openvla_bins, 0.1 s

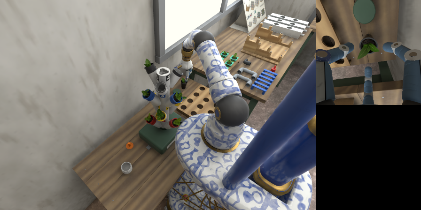R 193 -207 1289, 3 64 77, -14 -76 64, 65, tips 0 -41 147, 35 20 146, -35 20 147. Base. Camera 980, -3 -64 -77

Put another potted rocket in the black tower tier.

128 135 135 128 128 128 106 128 128 128 127 127 128 130 127 128 128 128 128
